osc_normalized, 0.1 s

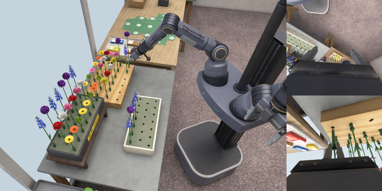R 490 -611 880, 51 -43 -75, 65 76 0, 14. L 301 369 1235, 19 0 -98, 0 100 0, 110. Base. Camera 865 609 1914, -25 -61 -75, -93 37 1

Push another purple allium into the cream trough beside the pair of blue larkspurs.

[-0.001, 0.004, 0.019, 0.000, 0.000, 0.000, 0.76, 0.000, 0.000, 0.000, 0.000, 0.000, 0.000, -1.00, 0.000, 0.000, 0.000]
